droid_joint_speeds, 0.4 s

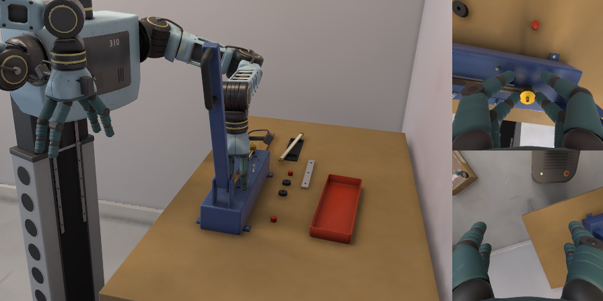R joints -3 120 23 132 -55 84 137, 329 -262 304, 0 0 -100, 0 100 0, 112, tips 19 -66 131, 19 66 131, -19 66 131, -19 -66 131. L joints 69 40 -80 109 -110 92 6, 444 126 101, 6 3 -100, 49 -87 0, 35, tips 19 26 131, 19 -26 131, -19 -18 132, -19 18 133. Torso joints 710. Base. Camera 1034 -813 640, -51 77 -38, 82 57 3

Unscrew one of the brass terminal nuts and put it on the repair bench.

[0.00, 0.00, 0.00, 0.00, 0.00, 0.00, 0.00, 0.00, 0.000, 0.000, 0.000, 0.000, 0.000, 0.000, 0.000, 0.000, 0.000, 0.000, 0.000, 0.000, -0.07, -0.01, 0.08, 0.01, -0.03, 0.13, 0.96, 0.69, 0.000, 0.000, 0.000, 0.000, 0.000, 0.000, 0.000, 0.000, 0.000, 0.000, 0.000, 0.000, 0.000, 0.000, 0.000, 0.000]
